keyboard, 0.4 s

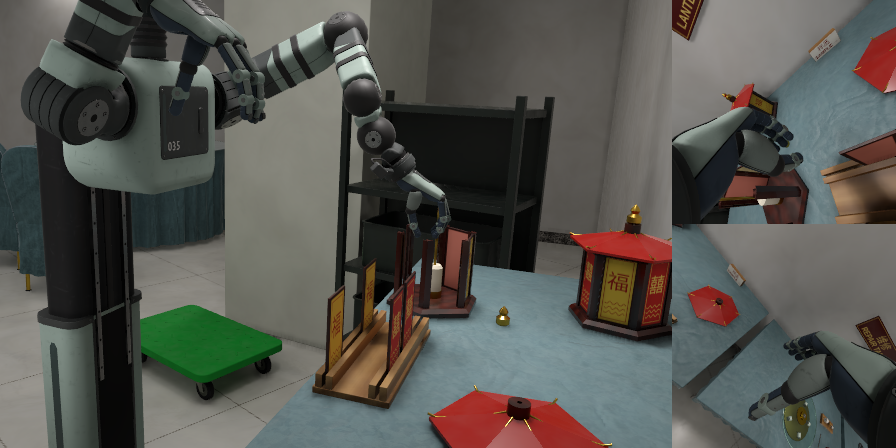R -126 28 645, 0 100 0, 93 0 -37, 81, tips 13 -10 103, 18 89 104, 3 90 105, -11 90 102. L 179 258 1090, 3 100 -1, -100 3 3, 19, tips 13 -23 104, 18 -55 105, 4 -55 105, -11 -56 102. Base. Camera 487, 1 22 97, 100 -4 0

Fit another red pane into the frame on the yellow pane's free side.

L> a43 f2 s99 i1 e12 l1
